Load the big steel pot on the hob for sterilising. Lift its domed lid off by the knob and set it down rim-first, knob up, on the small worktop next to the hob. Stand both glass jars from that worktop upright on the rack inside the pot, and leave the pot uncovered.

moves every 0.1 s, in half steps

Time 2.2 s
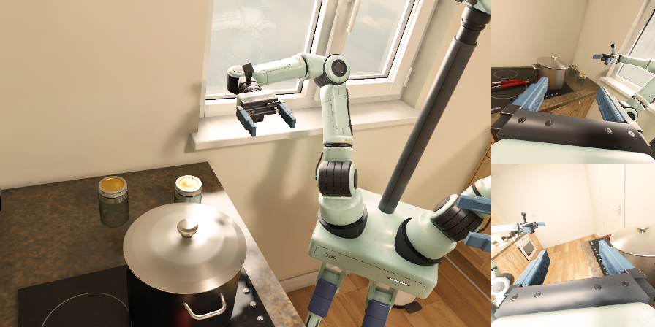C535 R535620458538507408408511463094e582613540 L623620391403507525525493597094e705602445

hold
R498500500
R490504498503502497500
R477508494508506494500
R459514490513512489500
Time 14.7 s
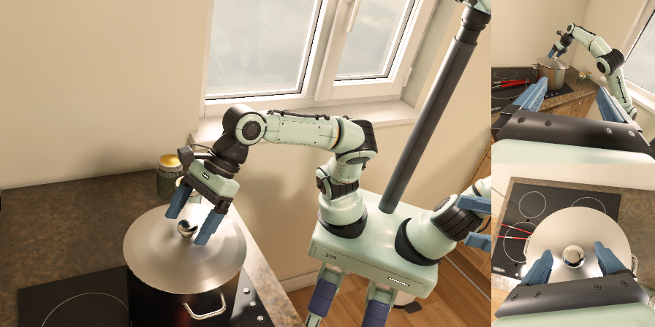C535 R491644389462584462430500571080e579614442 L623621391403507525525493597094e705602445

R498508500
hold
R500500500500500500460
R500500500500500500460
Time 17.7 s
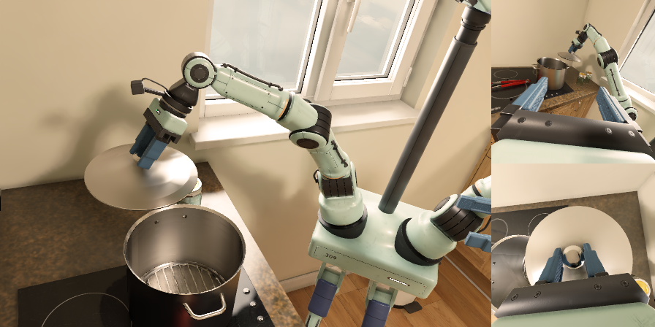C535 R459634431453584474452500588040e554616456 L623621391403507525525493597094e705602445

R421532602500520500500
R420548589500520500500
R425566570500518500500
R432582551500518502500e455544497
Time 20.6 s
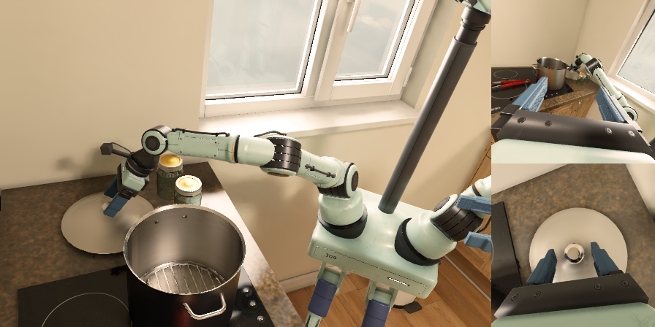C535 R436688450448584486475500597066e541634449 L623621391403507525525493597094e705602445

R566430517502500490500
R590432520503500486508
R609438525504500483500
R619442528505500481509e581436500
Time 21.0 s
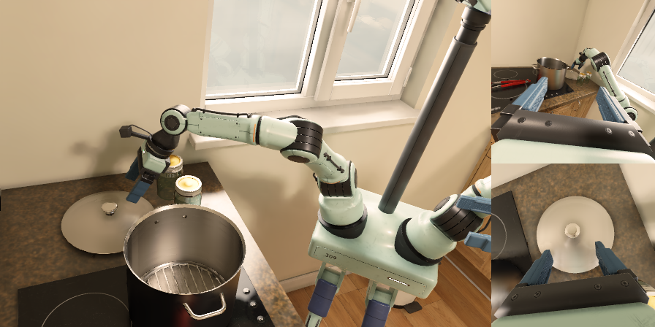C535 R453675454455588488475500597091e551623450 L623621391404507525525493597094e705602445

R623448529505500481500e583446496
R623452529505500481504
R618456530505500481500
R610460530504500483500
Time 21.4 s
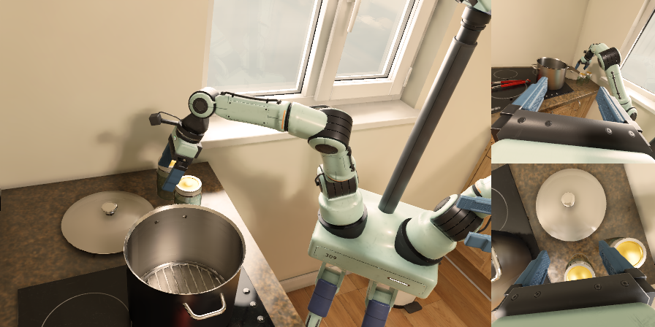C535 R471667459463592490475500597094e566614449 L623621391404507525525493597094e705602445

R595468526506500485500
R576478519505500489500
R552494513
R531508508501500494500
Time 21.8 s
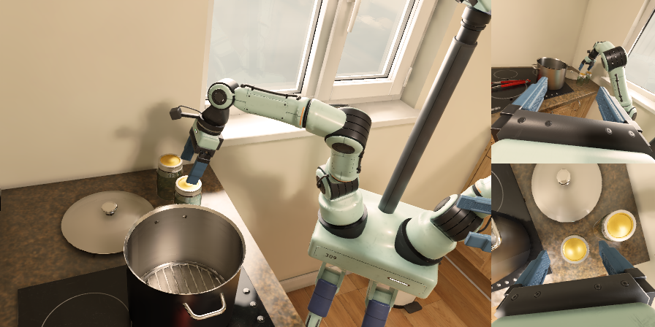C535 R486663463470595492475500597094e576611447 L623621391404507525525493597094e705602445

R514512503
hold
hold
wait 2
R498514500
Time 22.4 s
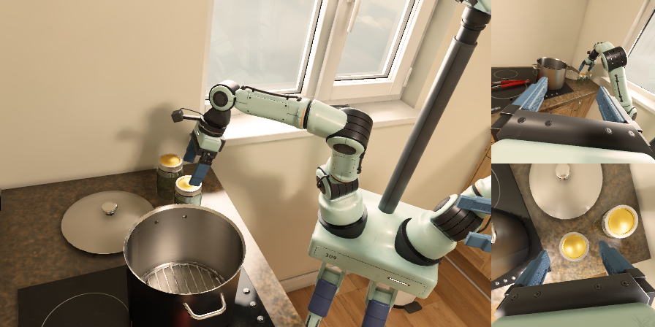C535 R487664463471595493475500597094e576611447 L623621391403507525525493597094e705602445

R496528499
R494540499
R494544499
R494542499
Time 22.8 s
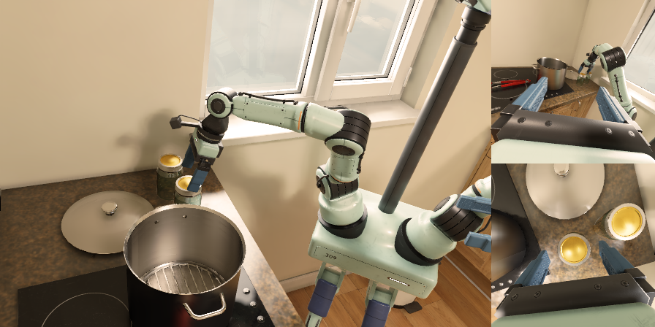C535 R487669463471595493475500597094e575612446 L623621391403507525525493597094e705602445

R496538499
R496530499
R496526501
R498516500
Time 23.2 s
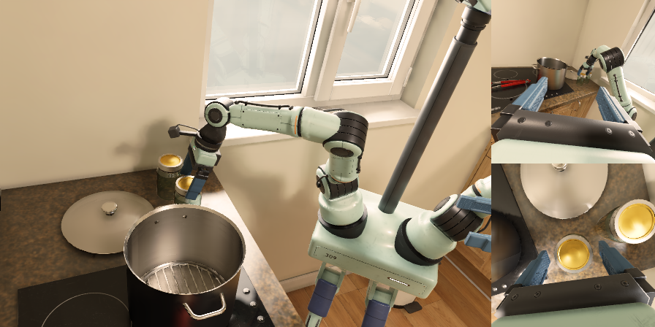C535 R486675463471595493475500597094e574613446 L623621391403507525525493597094e705602445

hold
hold
hold
R500500500500500500460
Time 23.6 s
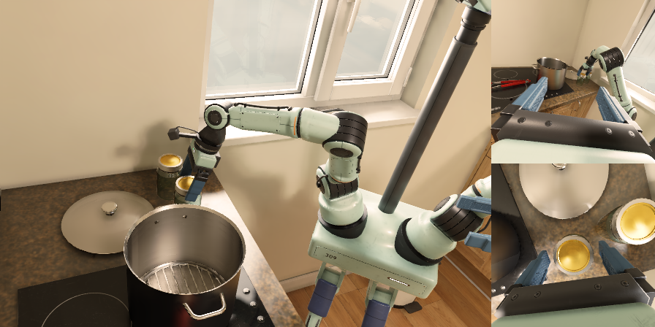C535 R486677463471595493475500597094e574613446 L623621391403507525525493597094e705602445

R500500500500500500460
R500500500500500500460
R500500500500500500490
R500494500500500500490
R500480500500500500490
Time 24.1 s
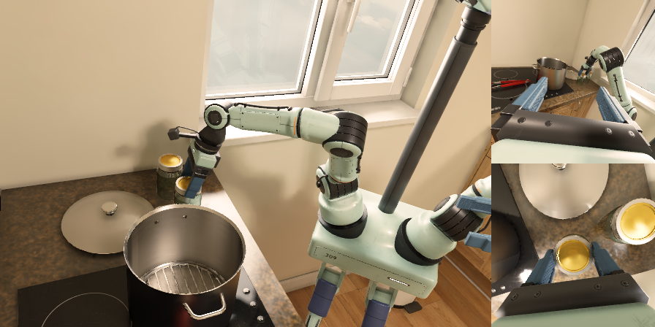C535 R486677463471595493475500597069e574613446 L623621391403507525525493597094e705602445

R500464500
R500448500
R500446500
R500454502
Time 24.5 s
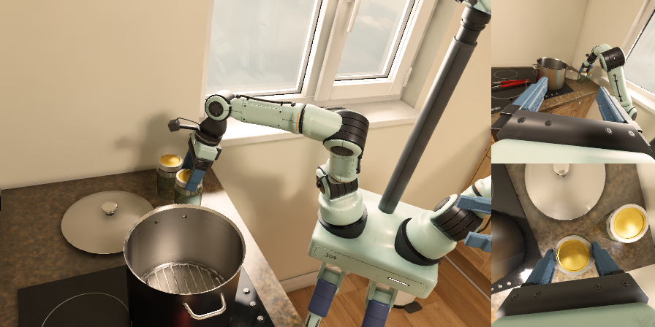C535 R486671463471595493475500597069e575612446 L623620391403507525525493597094e705602445

R500470500
R500484500
hold
hold
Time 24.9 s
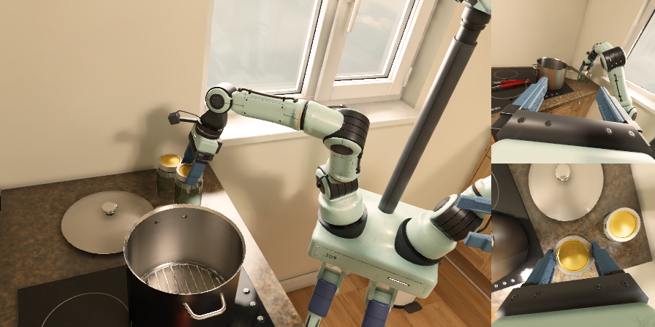C535 R486666463471595493475500597069e575612447 L623621391403507525525493597094e705602445

hold
R504484493500498500500
R508466484500494500500
R514436470500490500500
R518412459500486500500
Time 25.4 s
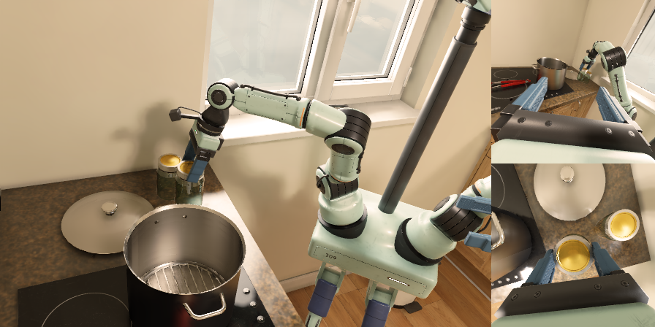C535 R486662461471595492473500596069e576611447 L623621391403507525525493597094e705602445

R523394448500482498500
R527386443500482498500
R530384437500480498500
R533386434500480500500
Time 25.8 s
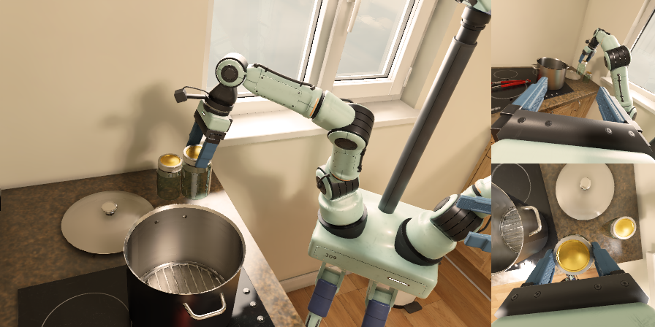C535 R491642451473596489462500593069e577609450 L623620391404507525525493597094e705602445

R535392424498478501500
R535400416497478505500
R533414401496478507500
R528428389493478511500
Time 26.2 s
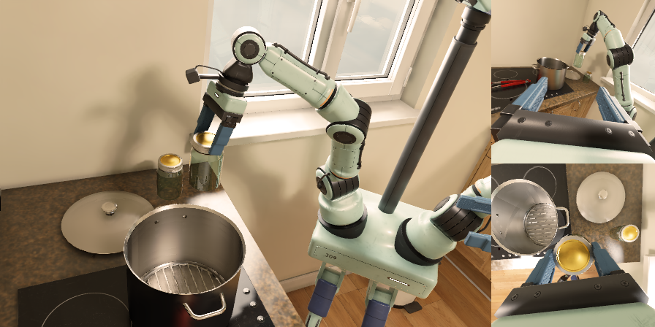C535 R497625438473595485452500587069e576608453 L623621391404507525525493597094e705602445

R518450377491480512500
R510472370488480514500
R502498375490482514500
R498522384491484510500
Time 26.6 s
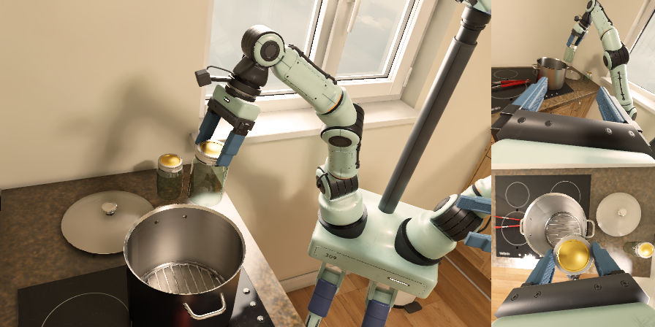C535 R500617414468592476440500580069e573610451 L623621391403507525525493597094e705602445

R494548402494486507500
R491570421498488501500
R492596442503490497500
R492616459508492492500e522532452
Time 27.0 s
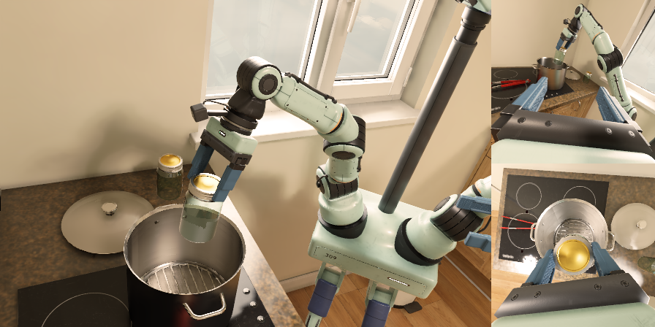C535 R499628399469591472434500575069e574614444 L623621391403507525525493597094e705602445

R494630476511492490500e520534451
R493632486511494488500e517534455
R495626495509496490500e516532463
R497614497508498492500
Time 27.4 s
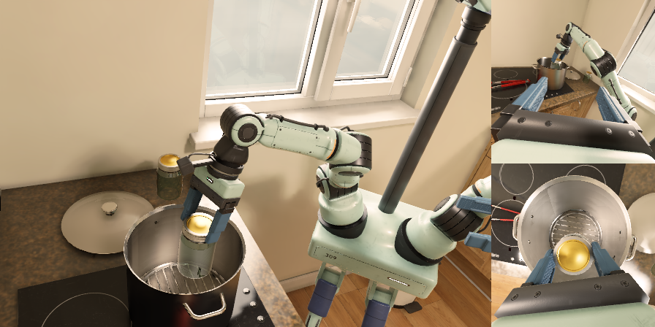C535 R497652395476594477431500572069e577620436 L623620391403507525525493597094e705602445

R498596500505498495500
R500576500
R501554502
R502540500
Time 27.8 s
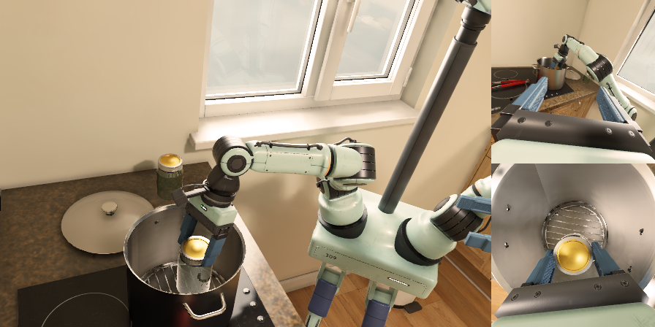C535 R497667395478595478430500572069e580624432 L623620391403507525525493597094e705602445

R502526500
R502518500
R500510500
hold
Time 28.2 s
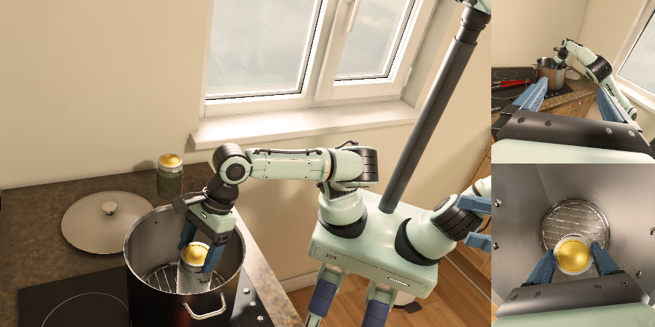C535 R497671395478595479430500572069e581624431 L623620391403507525525493597094e705602445

R500504500500500498500
hold
hold
R500504502500500500521
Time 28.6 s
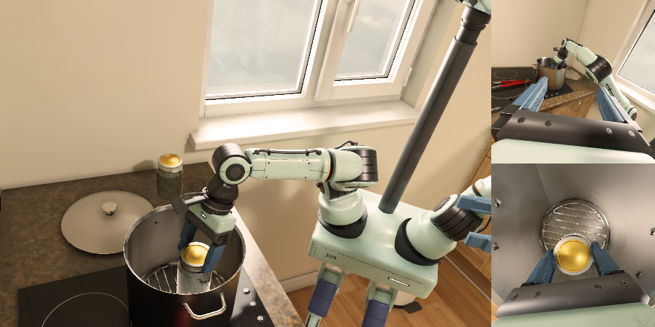C535 R497671395478595479430500572069e580624431 L623621391403507525525493597094e705602445

hold
hold
hold
R500498500
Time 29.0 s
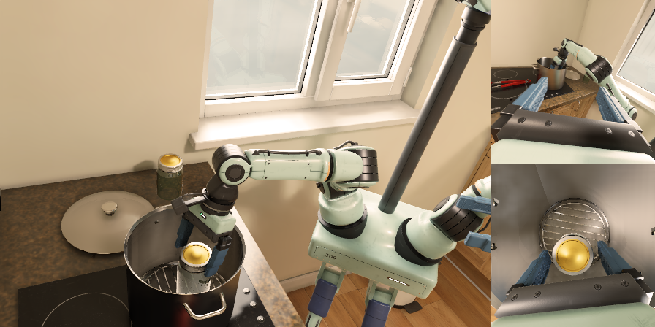C535 R497671395478595479430500572090e581624431 L623621391403507525525493597094e705602445

R502482500
R503462503
R502428509497504503500
R500404516492506508500
